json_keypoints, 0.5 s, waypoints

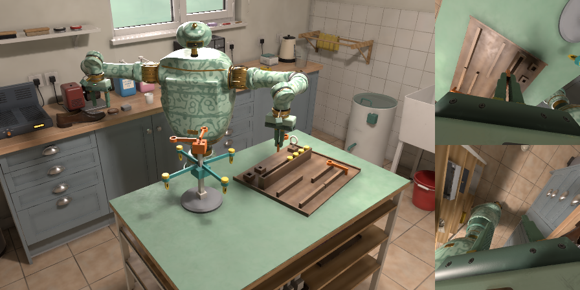R 336 -393 274, -2 0 -100, 1 -100 0, 60. L 482 469 230, 0 1 -100, -24 -97 -1, 7. Base. Camera 1792 532 904, -86 -21 -47, -23 97 -1
{"right": {"points": [337.5, -392.8, 394.2, 335.1, -353.4, 274.1, 336.3, -433.2, 274.4]}, "left": {"points": [482.3, 467.8, 349.9, 478.9, 455.6, 229.9, 485.4, 481.7, 230.0]}, "base": [0.0, 0.0, 0.000]}

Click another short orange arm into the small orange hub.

{"right": {"points": [337.7, -393.1, 394.5, 335.3, -353.5, 274.4, 336.5, -433.3, 274.6]}, "left": {"points": [547.3, 340.9, 407.0, 539.8, 334.6, 287.0, 554.6, 348.2, 287.0]}, "base": [-0.1, 0.2, 0.000]}
